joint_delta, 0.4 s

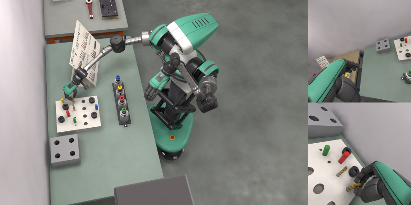R joints 77 41 -73 54 -119 54 -154, 690 -357 102, 0 -1 -100, 99 -16 0, 6, tips 15 35 124, 24 59 126, 6 54 125, -10 41 63, -21 39 57. L joints 119 37 -57 92 81 -115 50, 437 154 539, 0 0 -100, -100 0 0, 96, tips 15 12 123, 21 -106 124, 4 -106 125, -13 -107 122, -28 -104 102. Torso joints 313. Base. Camera 1097 729 1834, -40 -34 -85, -74 67 8

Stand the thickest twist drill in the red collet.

R507503501505502510500494t501504499i500496499m500499500r500501498l500501498 B500500500
